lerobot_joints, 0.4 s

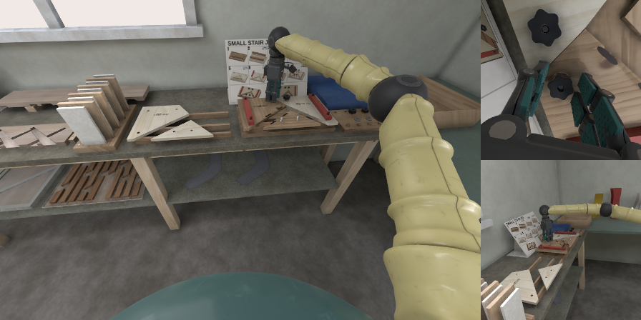R joints 99 24 85 55 97 94 147, 983 -192 70, 0 -1 -100, -90 44 -1, 43. Torso joints 406. Base. Head -2 45. Camera 132 -4 495, 71 -3 -71, -4 -100 0
{"j1.pos": 99.3, "j2.pos": 24.5, "j3.pos": 84.6, "j4.pos": 55.5, "j5.pos": 97.3, "j6.pos": 93.8, "j7.pos": 147.2, "grip.pos": 39, "t1.pos": 405.6, "forward.pos": 0.0, "left.pos": 0.0, "turn_left.pos": 0.0, "pan.pos": -2.3, "tilt.pos": 44.9}

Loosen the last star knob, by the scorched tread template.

{"j1.pos": 99.3, "j2.pos": 24.5, "j3.pos": 84.6, "j4.pos": 55.7, "j5.pos": 97.3, "j6.pos": 93.8, "j7.pos": 147.4, "grip.pos": 19, "t1.pos": 405.6, "forward.pos": 0.0, "left.pos": 0.0, "turn_left.pos": 0.0, "pan.pos": -2.3, "tilt.pos": 44.9}
